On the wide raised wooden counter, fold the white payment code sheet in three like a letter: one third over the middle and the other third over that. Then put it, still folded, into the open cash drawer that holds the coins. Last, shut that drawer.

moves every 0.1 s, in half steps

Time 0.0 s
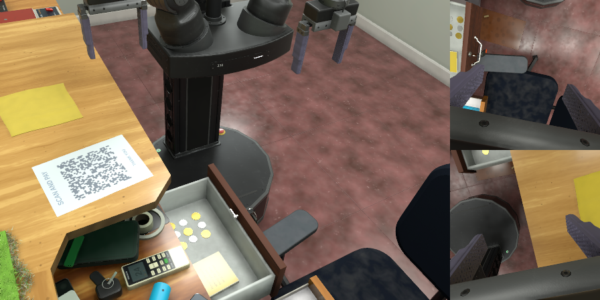C543 R447628464500600500413500452110e466544545 L563628462500600500588500548110e563555547

R501498503500500500460 L501498503500500500460
R498502492500506500500 L491506503501498503500
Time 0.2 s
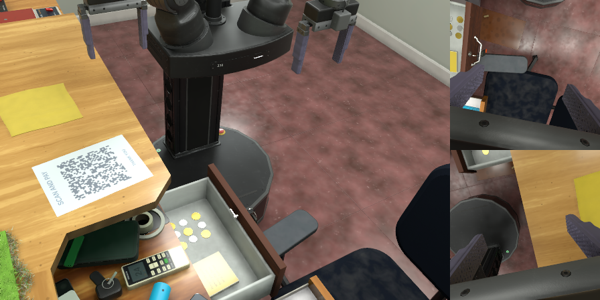C543 R447628464500600500412500452110e466544545 L563628462500600500587500549110e563555547

R494506472497518501500 L476518504502494508500
R489512447494530501500 L456532502506482523500
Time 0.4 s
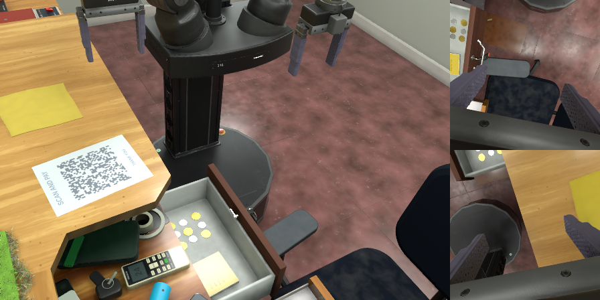C543 R446629459499600499408499460101e465543542 L559631463495600501585504552099e563555546

R487516428494542501500 L438542500512468544500
R485520416494548501500 L428544497515458555500
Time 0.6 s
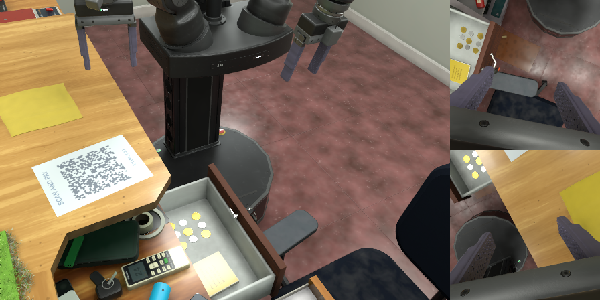C543 R445631450499600498403498477083e461544535 L552636462476597505576515564081e565557544

R484520414492550502500 L422542492517456559500
R483520415492550502500 L419538488517456559500
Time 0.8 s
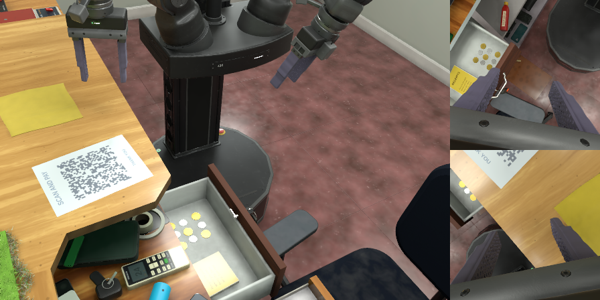C543 R443634440498600496400497496070e455545527 L543641461455589505559525576070e568560541

R483520415492550502500 L420532484516454560500
R483522415492550502500 L421528478516454560500
